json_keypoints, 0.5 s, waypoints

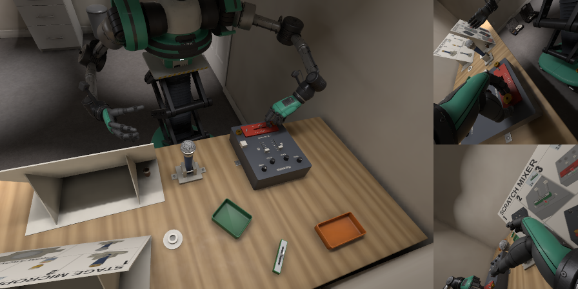R 393 -299 213, 45 88 16, 89 -46 0, 96, tips 15 -12 123, 21 106 124, 4 106 125, -13 107 122, -28 104 102. L 516 225 102, 2 -1 -100, 18 98 -1, 33, tips 15 -23 124, 23 -71 125, 6 -71 125, -10 -40 66, -21 -39 60. Base. Camera 983 -368 744, -54 36 -76, 48 88 8
{"right": {"points": [338.6, -403.8, 193.4, 341.5, -271.9, 212.4, 444.5, -325.2, 213.0], "thumb": [14.9, -12.0, 123.1], "index": [21.1, 105.6, 124.2], "middle": [3.9, 106.3, 125.3], "ring": [-12.6, 106.7, 121.6], "little": [-28.1, 104.4, 102.2]}, "left": {"points": [514.5, 225.8, 221.6, 521.2, 250.5, 101.4, 511.5, 198.6, 101.8], "thumb": [14.5, -23.0, 124.1], "index": [23.2, -70.5, 125.4], "middle": [6.3, -71.1, 125.2], "ring": [-9.8, -40.1, 65.8], "little": [-21.5, -39.2, 59.8]}, "base": [0.0, 0.0, 0.000]}

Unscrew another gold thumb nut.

{"right": {"points": [338.8, -404.2, 193.2, 341.6, -272.3, 212.4, 444.6, -325.6, 212.9]}, "left": {"points": [515.6, 225.0, 221.4, 533.4, 234.3, 101.5, 500.0, 213.5, 101.4], "thumb": [14.6, -29.7, 124.1], "index": [23.2, -61.9, 125.5], "middle": [6.3, -62.4, 125.2], "ring": [-9.8, -40.0, 65.8], "little": [-20.7, -39.4, 59.5]}, "base": [0.1, 0.0, 0.000]}
